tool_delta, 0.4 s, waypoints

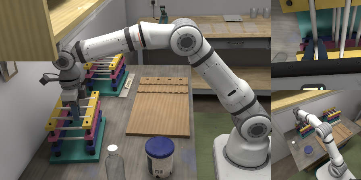R -240 545 813, 0 100 0, 1 0 100, 8. Base. Camera 706, -3 49 87, 100 6 0

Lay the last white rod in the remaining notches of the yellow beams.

R500500500500500500511 B500500500
